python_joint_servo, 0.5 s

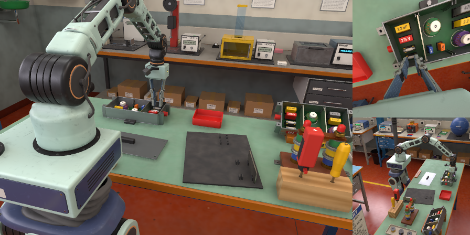R joints -2 60 -6 66 6 54 -5, 662 -20 63, 0 0 -100, 1 100 0, 21. Torso joints 445. Base. Camera -426 -371 555, 87 20 -45, 24 -97 3
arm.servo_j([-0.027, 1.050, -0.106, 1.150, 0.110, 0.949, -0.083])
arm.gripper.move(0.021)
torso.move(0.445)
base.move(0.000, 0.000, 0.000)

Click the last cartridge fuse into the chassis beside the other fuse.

arm.servo_j([-0.026, 1.058, -0.105, 1.147, 0.110, 0.944, -0.083])
arm.gripper.move(0.000)
